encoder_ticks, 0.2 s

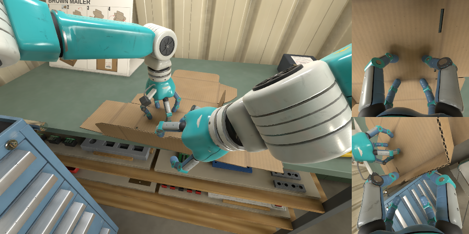R joints 76 25 -108 111 15 -47 -42, 368 37 96, 40 53 -75, -91 9 -41, 66, tips 0 -40 123, 40 0 123, 0 40 123, -40 0 123. L joints 58 11 -59 43 57 -76 -17, 536 115 15, 1 1 -100, -56 83 1, 66, tips 0 39 123, 40 0 123, 0 -40 123, -40 0 123. Torso joints 600. Base. Head 9 42. Camera 158 13 351, 73 11 -67, 15 -99 0
2914,2330,823,3310,2217,1509,1571,66,0,-40,123,40,0,123,0,40,123,-40,0,123,2709,2173,1374,2536,2697,1188,1858,66,0,39,123,40,0,123,0,-40,123,-40,0,123,600,0,0,2048,2147,2530

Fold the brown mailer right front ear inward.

2950,2352,833,3344,2250,1507,1568,77,0,-48,123,50,0,123,0,48,123,-48,0,123,2707,2204,1375,2608,2691,1151,1894,65,0,39,123,46,0,124,0,-39,123,-40,0,123,600,0,0,2048,2147,2529
